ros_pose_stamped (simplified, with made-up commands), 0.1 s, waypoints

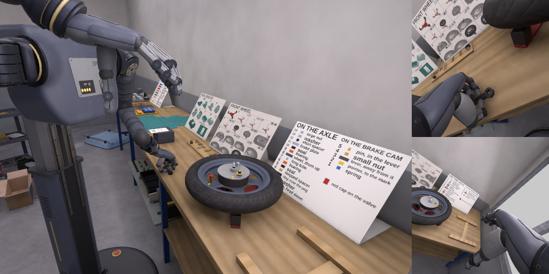R 470 -241 459, 21 15 -97, 79 55 26, 96, tips 15 -11 124, 21 103 125, 4 105 126, -13 105 122, -28 103 103. L 223 285 -5, 1 2 -100, -62 -78 -3, 1, tips 18 -34 106, 18 -57 107, 6 -43 68, -9 -40 60, -21 -39 55. Base. Camera 694 -568 523, -29 89 -34, 95 32 2
right_pose: {position: {x: 0.4696, y: -0.2410, z: 0.4591}, orientation: {x: 0.458, y: 0.880, z: 0.115, w: 0.061}}
right_gripper: {position: 0.0960}
right_thumb: {thumb_x: 0.0152, thumb_y: -0.0106, thumb_z: 0.1235}
right_index: {index_x: 0.0209, index_y: 0.1030, index_z: 0.1251}
right_middle: {middle_x: 0.0037, middle_y: 0.1048, middle_z: 0.1256}
right_ring: {ring_x: -0.0128, ring_y: 0.1050, ring_z: 0.1217}
right_little: {little_x: -0.0276, little_y: 0.1031, little_z: 0.1029}
left_pose: {position: {x: 0.2234, y: 0.2850, z: -0.0045}, orientation: {x: -0.945, y: 0.328, z: -0.002, w: 0.013}}
left_gripper: {position: 0.0012}
left_thumb: {thumb_x: 0.0177, thumb_y: -0.0341, thumb_z: 0.1059}
left_index: {index_x: 0.0184, index_y: -0.0572, index_z: 0.1075}
left_middle: {middle_x: 0.0064, middle_y: -0.0435, middle_z: 0.0680}
left_ring: {ring_x: -0.0094, ring_y: -0.0402, ring_z: 0.0603}
left_little: {little_x: -0.0208, little_y: -0.0393, little_z: 0.0547}
base: {forward: 0.0000, left: 0.0000, turn_left: 0.000}

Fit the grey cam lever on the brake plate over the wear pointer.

right_pose: {position: {x: 0.4692, y: -0.2412, z: 0.4597}, orientation: {x: 0.455, y: 0.881, z: 0.114, w: 0.063}}
right_thumb: {thumb_x: 0.0152, thumb_y: -0.0109, thumb_z: 0.1232}
right_index: {index_x: 0.0209, index_y: 0.1045, index_z: 0.1250}
right_middle: {middle_x: 0.0035, middle_y: 0.1056, middle_z: 0.1257}
right_ring: {ring_x: -0.0128, ring_y: 0.1058, ring_z: 0.1217}
right_little: {little_x: -0.0274, little_y: 0.1028, little_z: 0.1031}
left_pose: {position: {x: 0.2235, y: 0.2849, z: -0.0001}, orientation: {x: -0.945, y: 0.328, z: -0.002, w: 0.013}}
left_gripper: {position: 0.0000}
left_thumb: {thumb_x: 0.0178, thumb_y: -0.0411, thumb_z: 0.1026}
left_index: {index_x: 0.0195, index_y: -0.0493, index_z: 0.1033}
left_middle: {middle_x: 0.0064, middle_y: -0.0435, middle_z: 0.0645}
left_ring: {ring_x: -0.0104, ring_y: -0.0411, ring_z: 0.0568}
left_little: {little_x: -0.0207, little_y: -0.0398, little_z: 0.0529}
